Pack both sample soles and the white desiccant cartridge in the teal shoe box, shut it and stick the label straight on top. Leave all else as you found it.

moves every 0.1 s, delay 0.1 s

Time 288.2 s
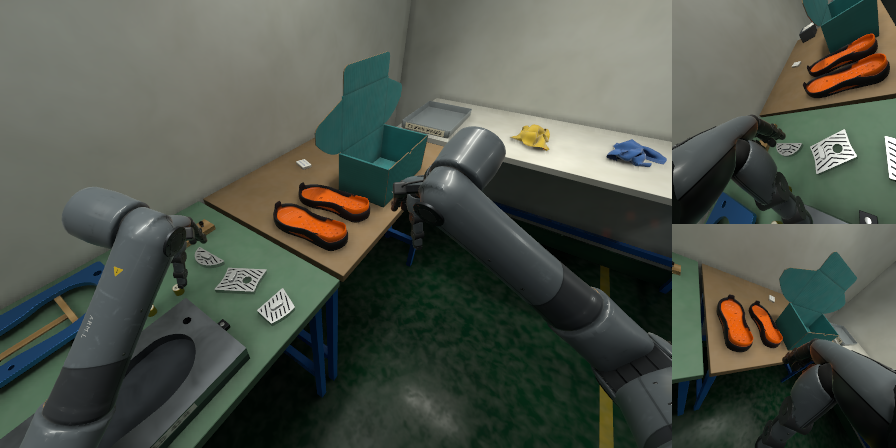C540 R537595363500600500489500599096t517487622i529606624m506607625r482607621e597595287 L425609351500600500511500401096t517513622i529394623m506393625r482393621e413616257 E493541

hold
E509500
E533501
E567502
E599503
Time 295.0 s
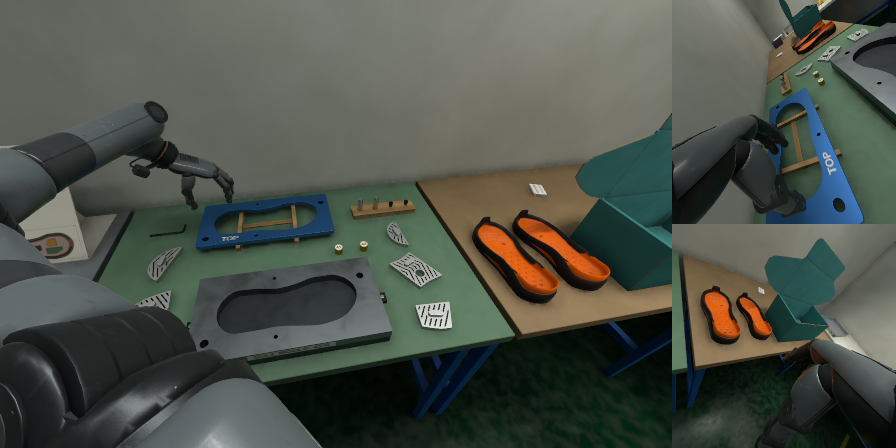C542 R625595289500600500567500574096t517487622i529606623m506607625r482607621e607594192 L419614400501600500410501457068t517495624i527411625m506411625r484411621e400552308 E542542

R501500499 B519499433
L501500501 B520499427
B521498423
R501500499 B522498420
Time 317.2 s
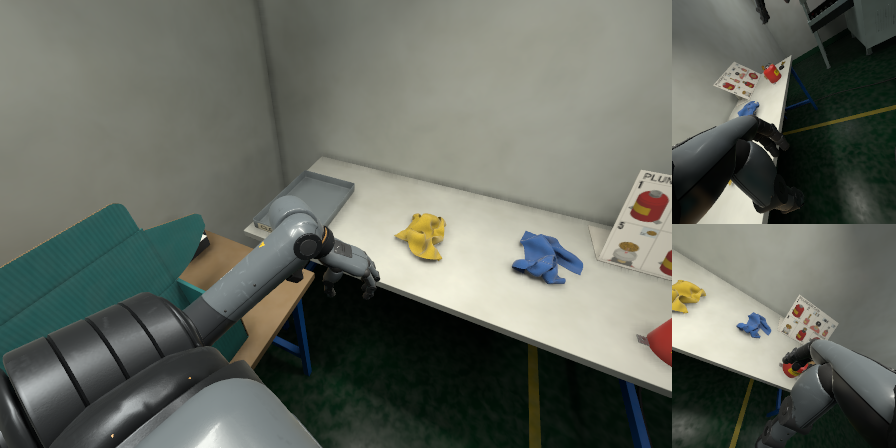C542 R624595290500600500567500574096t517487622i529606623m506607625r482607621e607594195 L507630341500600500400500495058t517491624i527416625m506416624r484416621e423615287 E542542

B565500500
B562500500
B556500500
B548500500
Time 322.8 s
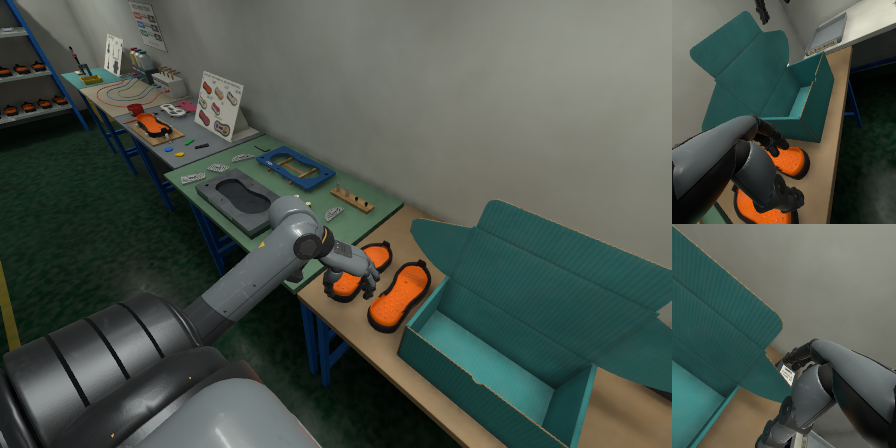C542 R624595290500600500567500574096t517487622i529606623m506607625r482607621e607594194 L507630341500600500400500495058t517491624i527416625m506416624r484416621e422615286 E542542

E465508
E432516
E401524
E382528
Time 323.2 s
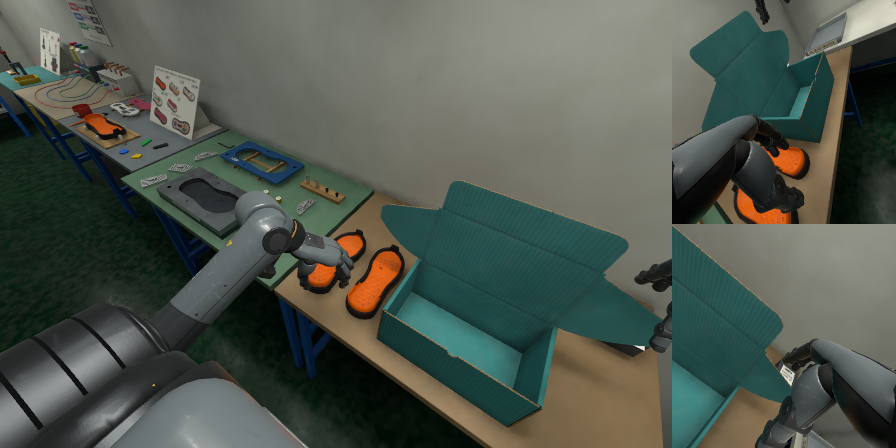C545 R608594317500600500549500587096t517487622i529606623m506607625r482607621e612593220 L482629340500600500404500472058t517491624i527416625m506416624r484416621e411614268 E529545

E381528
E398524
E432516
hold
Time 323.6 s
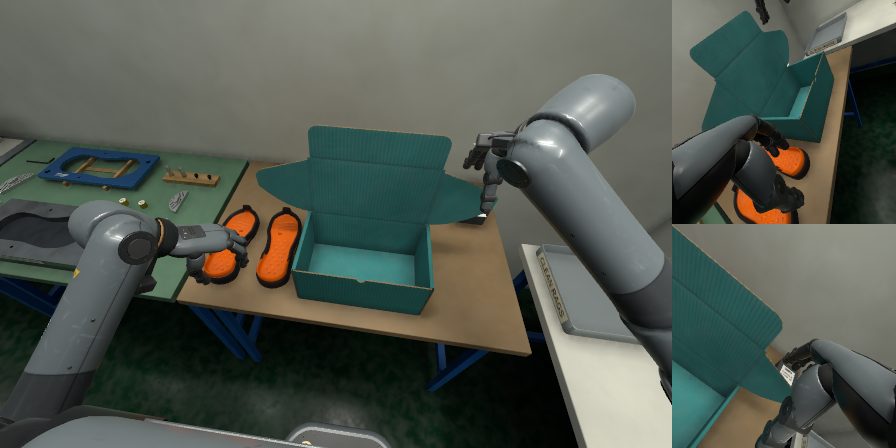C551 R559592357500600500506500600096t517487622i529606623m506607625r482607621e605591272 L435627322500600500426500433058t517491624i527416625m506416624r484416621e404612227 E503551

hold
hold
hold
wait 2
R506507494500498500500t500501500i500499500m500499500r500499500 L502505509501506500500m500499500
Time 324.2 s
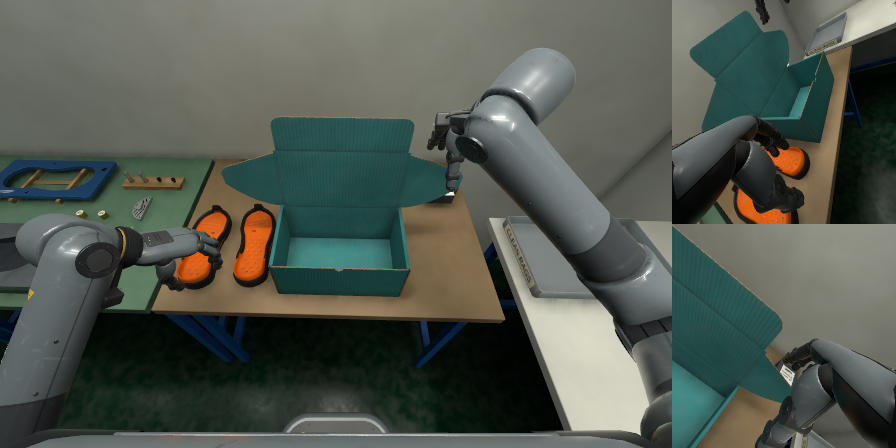C552 R552592360500600500501500600096t517487622i529606623m506607625r482607621e603591277 L431627319500600500429500429058t517491624i527416625m506416624r484416621e404612222 E500552

R513514488500495500500t500506502i499494501m500493500r501493500 L505510518502512501500t500506500i501494500m500494500r499494500
R520522482500492500500t500511502i499489501m500488500r501488500 L507513524502515501500t500511500i501489500m500488500r499489500
R525527478500490500500t500514501i499486501m500488500r501489500 L508514527502516501500t500514500i501486500m500484500r499487500
R528530475500489500500t500513500i499487500m500488500r501489500 L508515528502517501500t500512499i501491500r499489500
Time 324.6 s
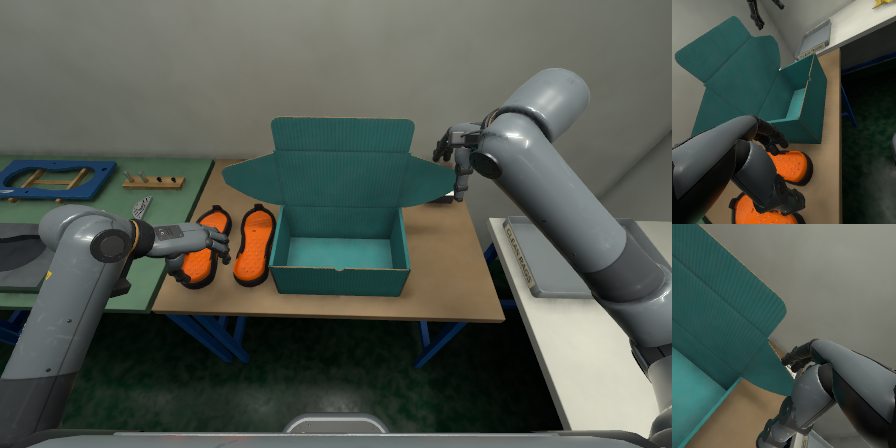C552 R559599354500600500492500600086t517495624i528597625m506598625r483598621e609594263 L433631327499600502418501443074t517498624i528408625m506408625r483408621e402611233 E500552

R527533476500489500500t500510499i499488500m500488500r501488500 L508515528503517501500i501494500
R522538482500488500500t500505500i500496500m500490500r501490500 L508517529503517501500t500503500
R516542489500488500500t500506500i500496500m500495500r500495500 L508520531503517501500i500498500
R510543498500489500500i500499500m500501500r500498500 L508523534502516501500
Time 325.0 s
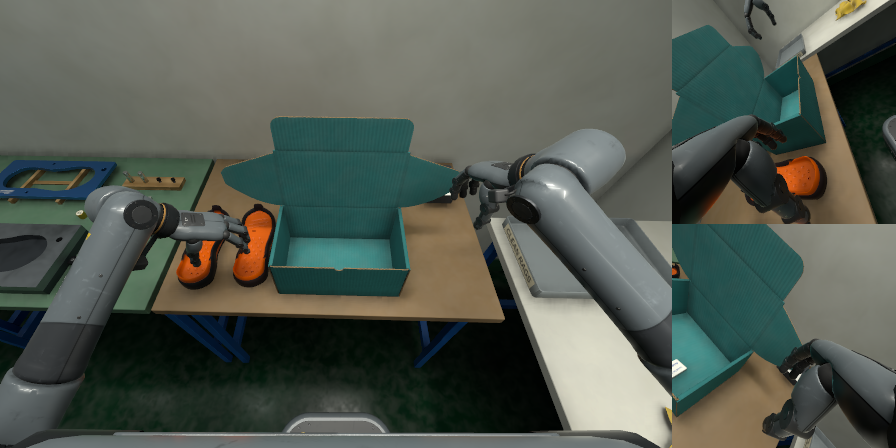C552 R569614345500600500475500597062t517507624i527585625m506585625r484585621e612597245 L437639340499600506406501465092t516508623i528400625m506399624r483399621e401610249 E500552

R505540503500490500500t500509500i500495500m500501500r500499500 L509525536502516501500e511497541
R502532504500492500500t500501500i500499500m500499500 L509525536502516501500e515496541
R501522503500495501500t500505500i500496500m500496500 L510523533502514500500
R501510501t500497500i500501500m500498500 L507518525502510500500
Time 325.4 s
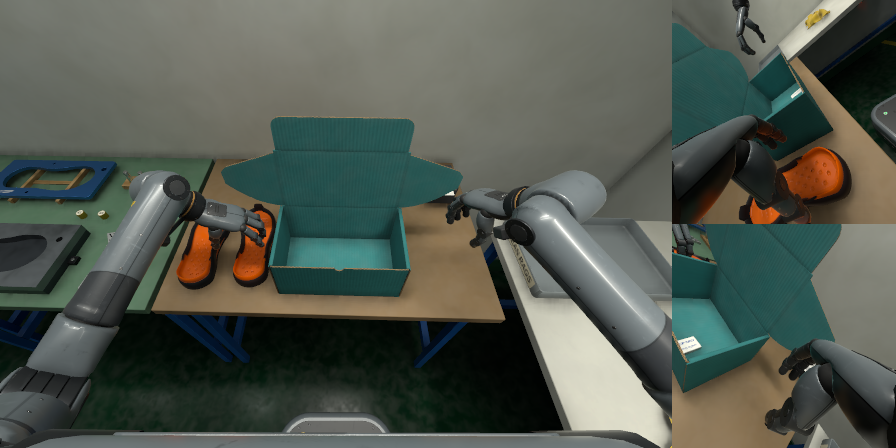C552 R571629346500600500462500592054t517513624i527582625m506585625r484584621e611598241 L441649355499600508401500489092t516508623i529399625m506399624r483399621e406607266 E500552

R500502500500499500500 L505512516502507501500
L502505508502504501500
hold
hold
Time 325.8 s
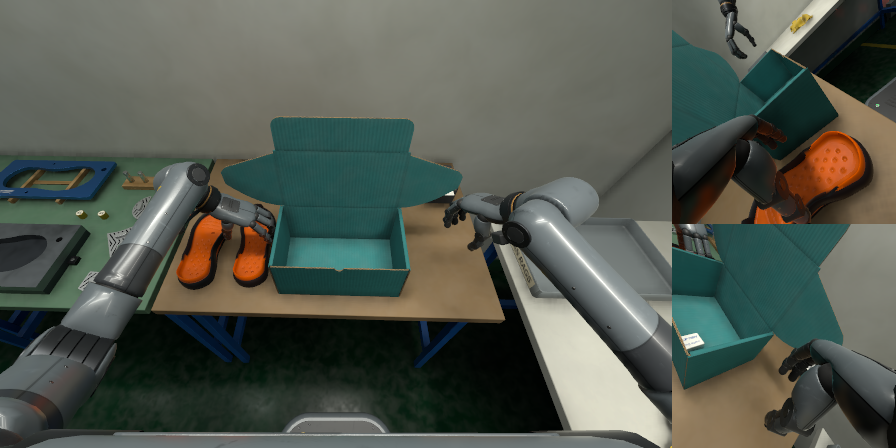C552 R571631346500600500460500592056t517511624i527583625m506583625r484584621e611598241 L442654361500599510400500498092t516508623i529399625m506399624r483399621e409606272 E500552

hold
R500500500 L500511502
L500522504
L500525505
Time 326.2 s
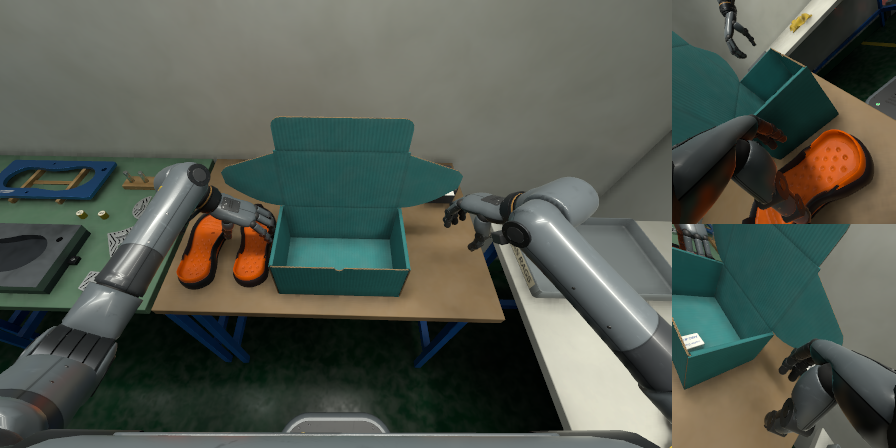C552 R571631346500600500460500592056t517511624i527583625m506583625r484584621e611598242 L442658362500599511400500498092t516508623i529399625m506399624r483399621e410606273 E500552

L500522505
L500521504
L500520502
L500518502
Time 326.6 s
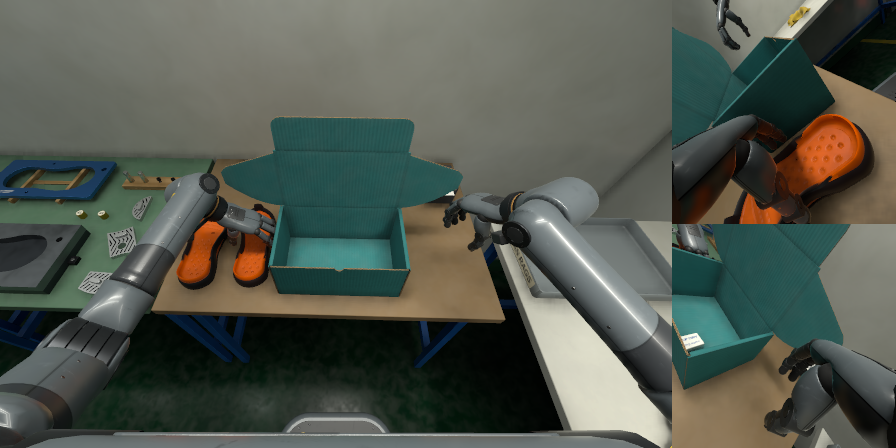C552 R571631346500600500460500592056t517511624i527583625m506583625r484584621e611598241 L442667364500599510400500498092t516508623i529399625m506399624r483399621e413607275 E500552

L500515502
L500509502
hold
hold
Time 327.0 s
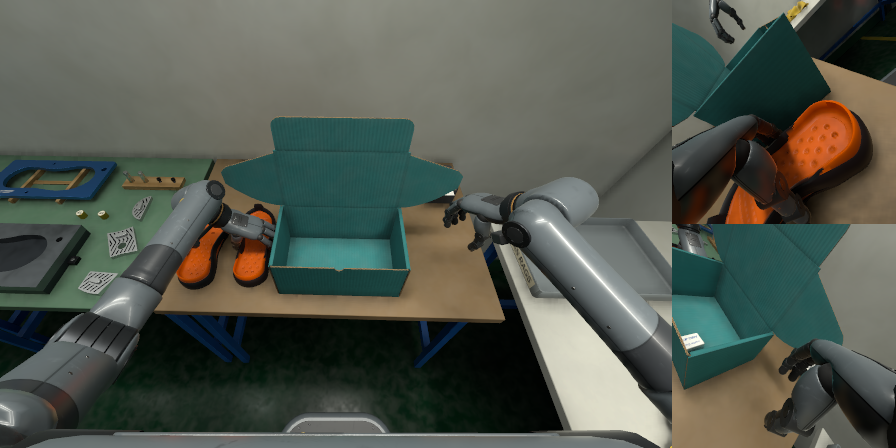C552 R571631346500600500460500592056t517511624i527583625m506583625r484584621e611598241 L442672365500599511400500498092t516508623i529399625m506399624r483399621e415607277 E500552

hold
Lt500494500i499506500m500506500r500505500
Lt500488500i499511500m500512500r501510500
Lt500488500i499511500m500512500r501511500
Lt500502500i499511500r500498500
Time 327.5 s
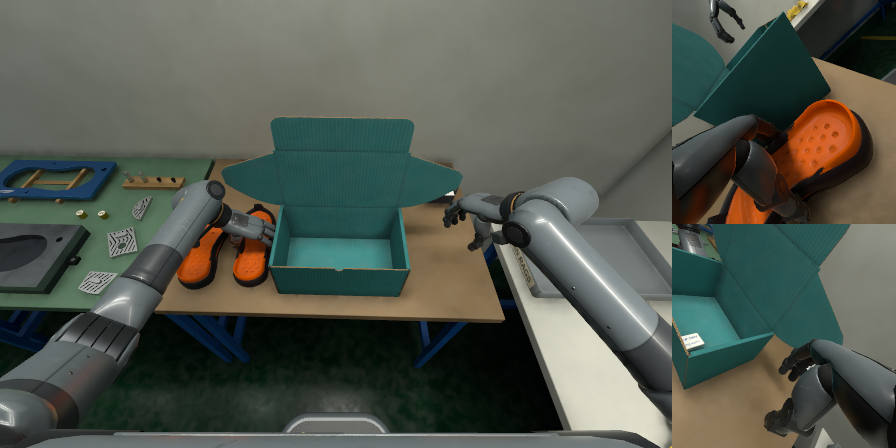C552 R571631346500600500460500592056t517511624i527583625m506583625r484584621e611598241 L442672365500599511400500498080t517503623i528407625m506406624r483404621e414607276 E500552

Lt500492501i500501500m500501500r500501500
Lt500479502i500505501m500502500r500502500
Lt502465500i499510501m500505500
Lt501466499i499515501m500509500r500505500
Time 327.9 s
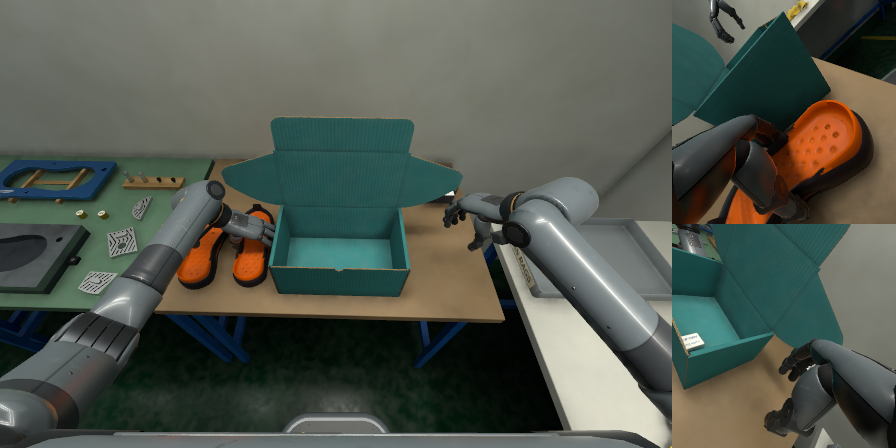C552 R571631346500600500460500592056t517511624i527583625m506583625r484584621e611598241 L442672365500599511400500498076t517500624i528409625m506407624r483404621e414607276 E500552

Lt501469498i499517500m500510499
Lt501472498m500511499r500507501
Lt502473498r500507501
hold
Lt503472497i499517499m500510499
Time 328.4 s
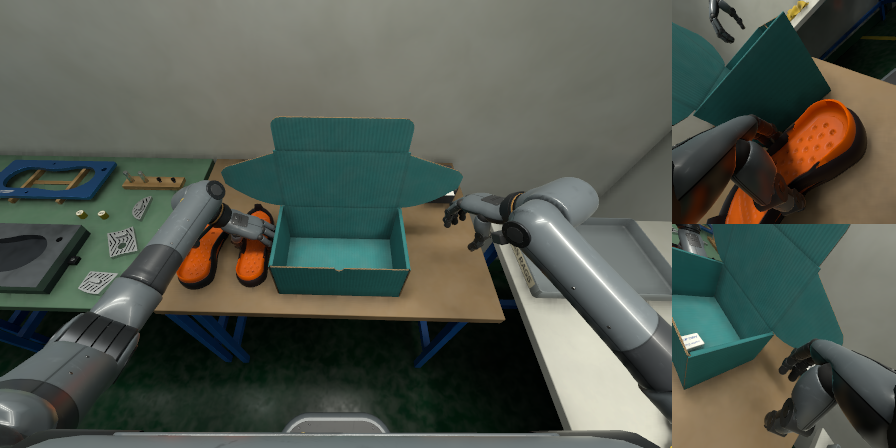C552 R571631346500600500460500592056t517511624i527583625m506583625r484584621e611598241 L442672365500599511400500498066t516493624i527412625m506410624r483408621e414607276 E500552

L500495495
L500487486t502473496m500510499r500505500
L499478476t502473496i499517498m500511499
L498472469500499500500t502472495i499518498m500512499r500504500
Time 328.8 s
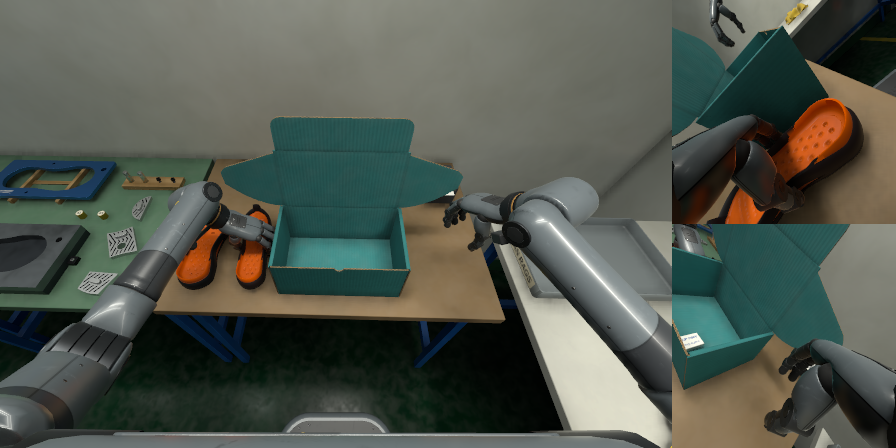C552 R571631346500600500460500592056t517511624i527583625m506583625r484584621e611598241 L442665357499599511400499498060t516490624i527414625m506413624r484410621e411608270 E500552

L496470464500498499500i499518498r500505500
L495469460500496499500
L496467459499493500500
L500463464499489500500t503476497i499515499m500508499r500504500
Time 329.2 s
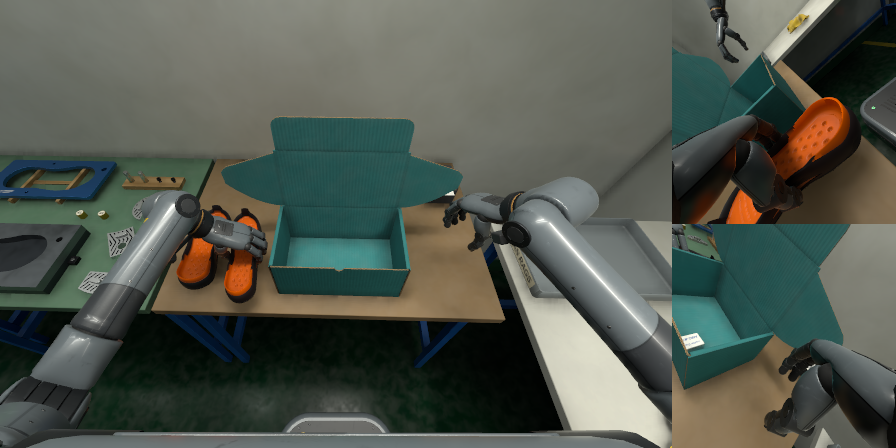C552 R571631346500600500460500592056t517511624i527583625m506583625r484584621e611598241 L441654343499599511400500491057t516489624i527416625m506414625r484412621e403610252 E500552

L504462473499485500500t503479497i499514499
L507465484499483500500t503482498i500512499m500507499
L510468494500481500500t502484498i500511499m500506499r500503499e505505488
L512471500500481499500t501485499i500510500r499503499
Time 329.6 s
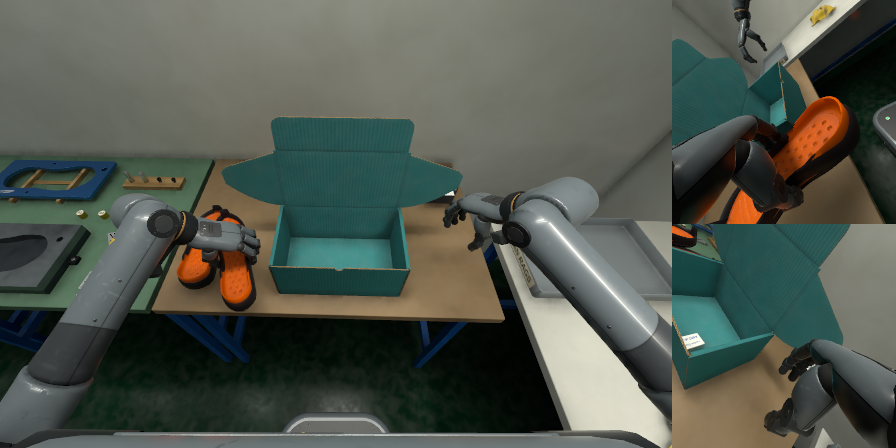C552 R571631346500600500460500592056t517511624i527583625m506583625r484584621e611598242 L444637335496599510407500464057t517489624i527416625m506415624r484414621e402611242 E500552

L514475502500481499500i500509500m500505500r499503500
L516479504500482500500i500509500m500504500r499503500
L519482504500482500500t501477497i499515498m500509499r499503500
L521485505500481500500t502474496i499517498m500511499r499503500
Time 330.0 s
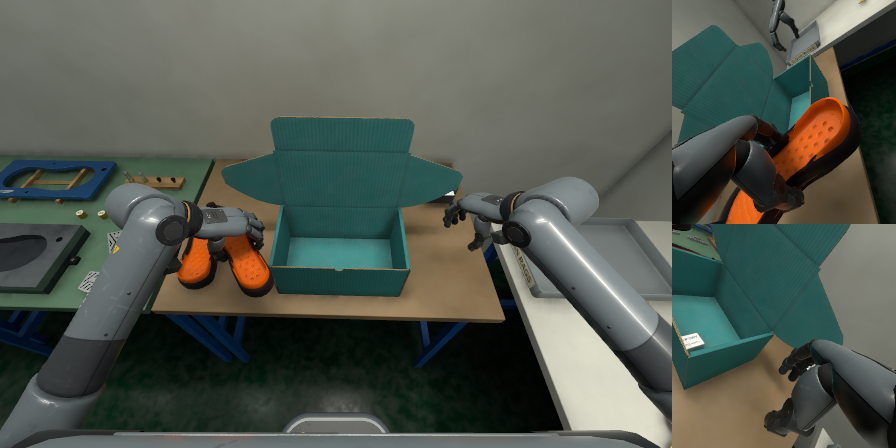C552 R571631346500600500460500592056t517511624i527583625m506583625r484584621e611598241 L450629336494599508418500443058t517490624i527416625m506415625r484414621e405614242 E500552

L523490507500481500500t502472495i499517498m500511498r499504500
L526494508500482500500t502473495i499516498r499504500
L528497509501482500500t502474496i500515499m500509499r499503500
L529499510501481501500t502477497i500514499m500508499r499503500e526510513
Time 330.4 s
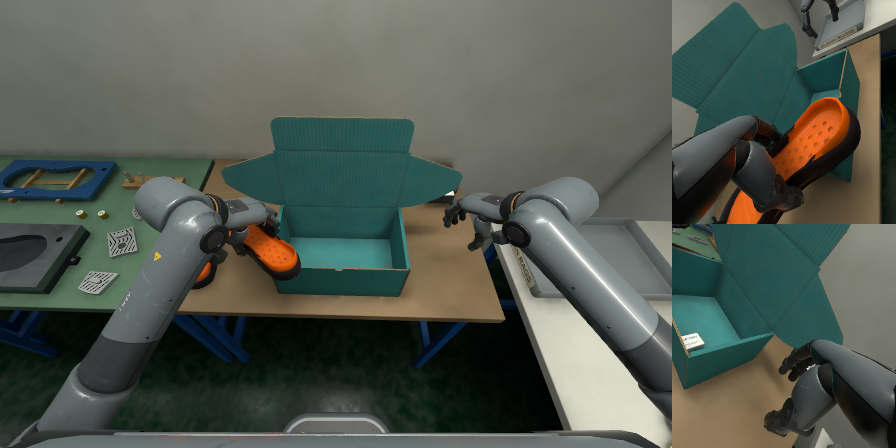C552 R571631346500600500460500592056t517511624i527583625m506583625r484584621e611598241 L460626340492599506437500422056t517489624i527417625m506417625r484415621e413617247 E500552

L531501510500481501500t501479497i500512499r499503500
L533501511500482500500t501482498i500510499m500507499r499502500
L535502512501482500500t501484498i500510499m500506499r499502500
L537502513501482500500i500509499r499502500
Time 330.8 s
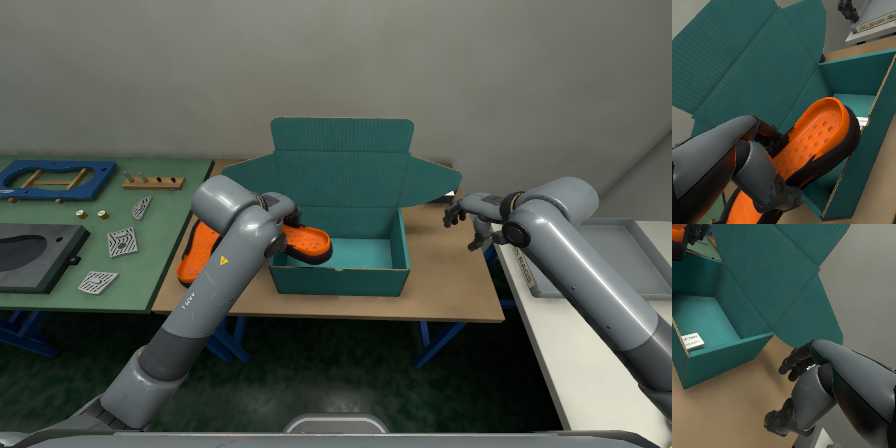C552 R571631346500600500460500592056t517511624i527583625m506583625r484584621e611598241 L474627344490599504462500408056t517490624i527417625m506417625r484415621e425620255 E500552

L542503515500483500500t501485498i500509499r499502500
L547504518500484500500i500509499r499502500e525493535
L549504520501485500500t501483498i500509499r499502500e514485544
L545505521501487500500t501481498i500509499r499502500e510479546
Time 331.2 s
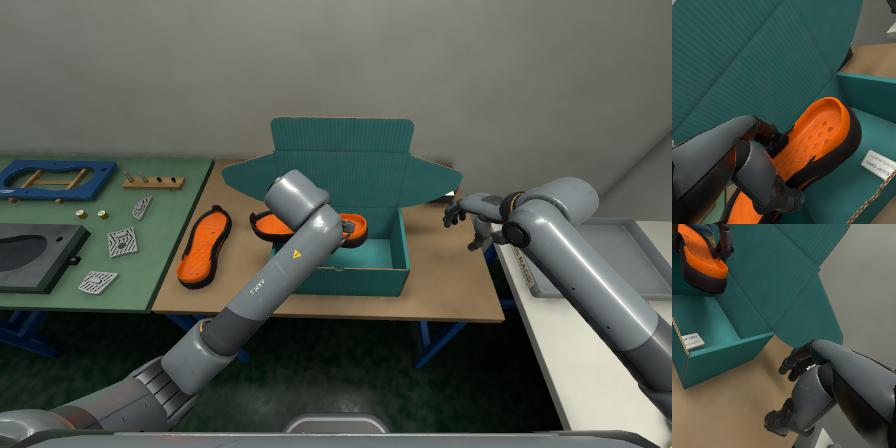C552 R571631346500600500460500592056t517511624i527583625m506583625r484584621e611598241 L493629352489599501486499401058t517491623i527418625m506417625r484415621e436617269 E500552

L538505518501490500500t501480498i500510499r499502500e510479540
L528503513500493499500i500510499r499502500e508482530
L517501507500496499500i500510499r498502500e505489517
Lt502479498i501510499r498502500e502495507
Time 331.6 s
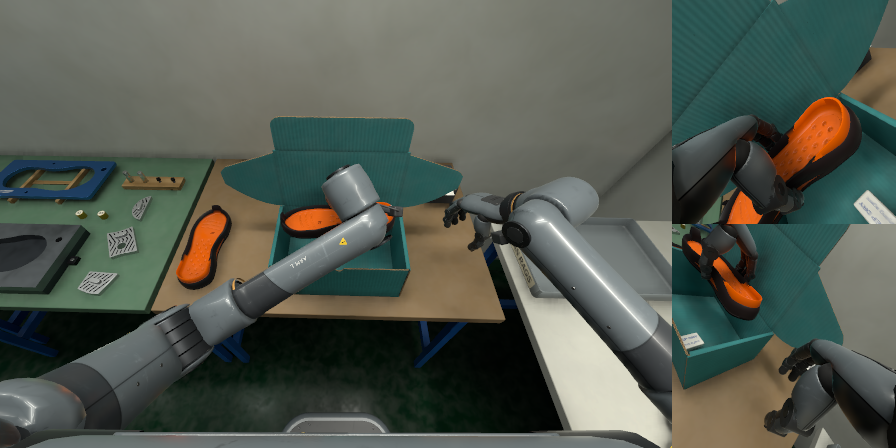C552 R571631346500600500460500592056t517511624i527583625m506583625r484584621e611598241 L506630358489599500497500400058t517491623i527418624m506417625r484415621e440610282 E500552

L501500500i501510499r498502500
Li501510499r498502500
Li501510499r498502500
L499505500500502500500i501510500r498502500
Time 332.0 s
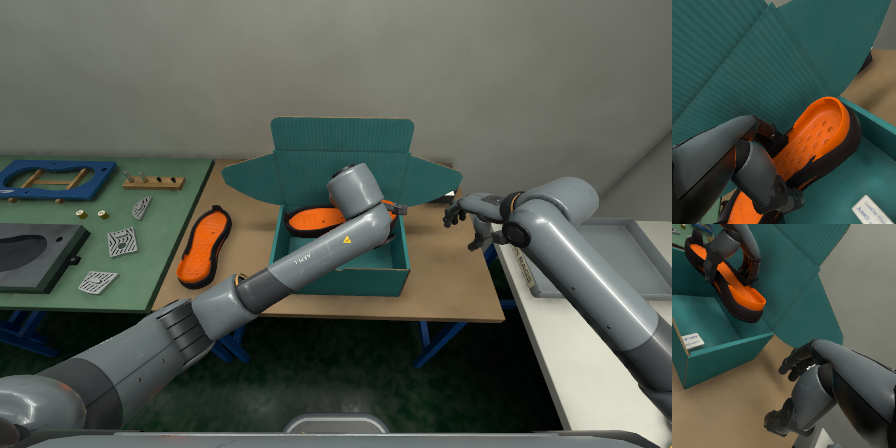C552 R571631346500600500460500592056t517511624i527583625m506583625r484584621e611598241 L507631358489599500497500400057t517491623i527417624m506416625r484415621e440610283 E500552

L499517500500506500500i501510500r498502500
L499530499499506500500t501480498i501511499r498502500
L498540500498504500500i501511499m500507499r498502500
L499545500498501500500t501479498i501511499r498502500
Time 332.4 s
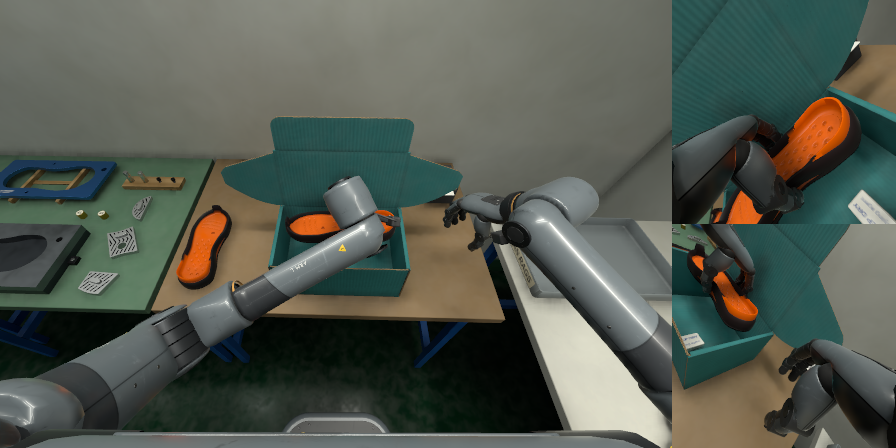C552 R571631346500600500460500592056t517511624i527583625m506583625r484584621e611598241 L506645358489599499490498401057t517491623i527417625m506416625r484415621e438611280 E500552

L500547500497500500500i501511499r498502500
L501544500497500500500i501511499r498502500e502502496
L500540500497500500500i501511499r498502500e497497503
L499531500t502480498i501511499r498502500e495496506
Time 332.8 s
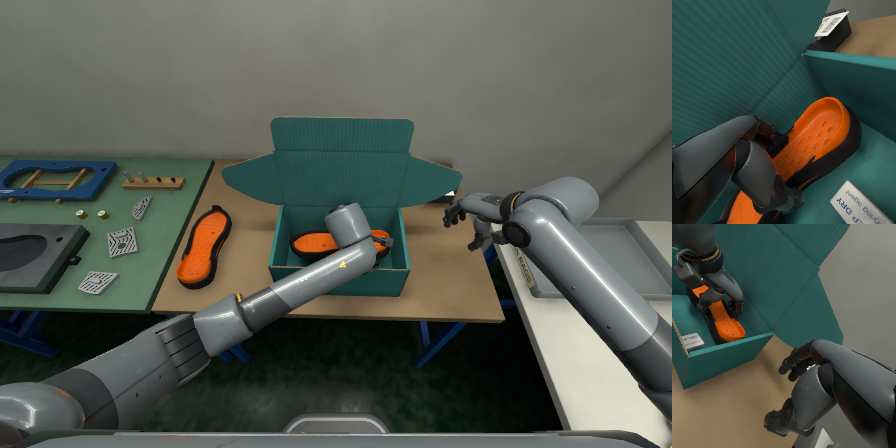C552 R571631346500600500460500592056t517511624i527583625m506583625r484584621e611598241 L506662358489599495490494401057t517490623i527417625m506416625r484415621e438612279 E500552

L499522500i501511499r498502500e498498503
L500516500500500499500i501511499r498502500
L500513499i501510499r498502500
L500509499i501510499r497502500
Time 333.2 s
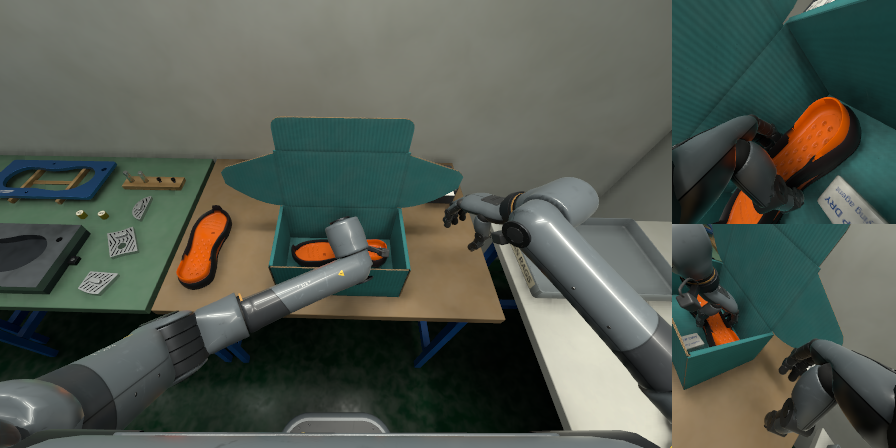C552 R571631346500600500460500592056t517511624i527583625m506583625r484584621e611598241 L506670358489599494490493401057t517490623i527417625m506416625r484415621e438612279 E500552

L500504500i501510499r497502500
Lt501480498i501511499r497502500
Li501511499r497502500
Li501511500r497502500
Lt501490500i501505500m500504500r499501500
